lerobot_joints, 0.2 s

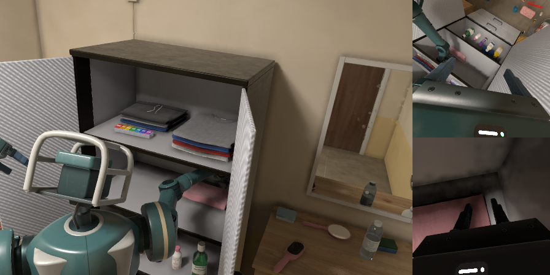R joints 77 18 78 55 114 63 -29, 497 -722 890, 24 -49 -84, -71 -68 19, 43. L joints 130 63 -86 104 -41 88 -160, 363 187 1213, 11 -62 -78, 61 66 -44, 110. Torso joints 326. Camera -732 6 1799, 83 -38 -41, -38 -92 8
{"right_j1.pos": 77.1, "right_j2.pos": 17.9, "right_j3.pos": 78.0, "right_j4.pos": 55.4, "right_j5.pos": 113.6, "right_j6.pos": 63.0, "right_j7.pos": -28.7, "right_grip.pos": 39, "left_j1.pos": 129.9, "left_j2.pos": 62.9, "left_j3.pos": -85.8, "left_j4.pos": 103.5, "left_j5.pos": -41.2, "left_j6.pos": 87.8, "left_j7.pos": -160.2, "left_grip.pos": 100, "t1.pos": 325.8}

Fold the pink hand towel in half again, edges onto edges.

{"right_j1.pos": 77.6, "right_j2.pos": 21.3, "right_j3.pos": 80.7, "right_j4.pos": 51.3, "right_j5.pos": 115.7, "right_j6.pos": 63.3, "right_j7.pos": -29.0, "right_grip.pos": 39, "left_j1.pos": 130.0, "left_j2.pos": 62.8, "left_j3.pos": -85.8, "left_j4.pos": 103.6, "left_j5.pos": -41.2, "left_j6.pos": 87.8, "left_j7.pos": -160.1, "left_grip.pos": 100, "t1.pos": 325.8}
